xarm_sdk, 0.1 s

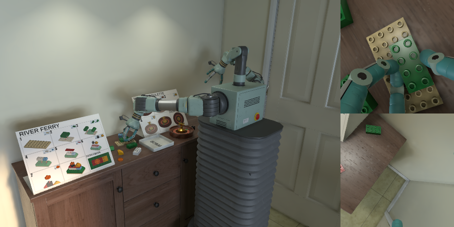R 528 -377 343, 57 10 -82, 18 -98 0, 142, tips 0 -82 147, 71 41 147, -71 41 147. L 609 371 26, 9 50 -86, 99 -15 1, 17, tips 0 39 146, 6 -2 147, -3 -2 147. Base. Camera -763 1183 728, 71 -63 -32, -66 -75 1
right.set_servo_cartesian([528.3, -377.3, 343.0, -179.8, -35.2, 10.1])
right.set_gripper_position(850)
right.move_thumb(0.0, -81.9, 146.7)
right.move_index(70.7, 40.8, 146.7)
right.move_middle(-70.8, 40.8, 146.7)
left.set_servo_cartesian([608.8, 371.2, 26.0, 179.0, -30.3, 81.7])
left.set_gripper_position(100)
left.move_thumb(0.0, 39.2, 145.7)
left.move_index(5.8, -1.7, 147.4)
left.move_middle(-3.3, -2.0, 146.6)
base.move(0.0, 0.0, 0.0)

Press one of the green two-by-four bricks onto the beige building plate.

right.set_servo_cartesian([528.6, -377.0, 342.8, -179.8, -35.2, 10.1])
right.move_middle(-70.7, 40.8, 146.8)
left.set_servo_cartesian([607.1, 371.8, 26.3, 180.3, -30.4, 80.6])
left.set_gripper_position(229)
left.move_thumb(0.0, 8.9, 134.6)
left.move_index(-31.9, 18.0, 111.2)
left.move_middle(32.0, 17.9, 111.1)
base.move(-0.1, -0.1, 0.0)
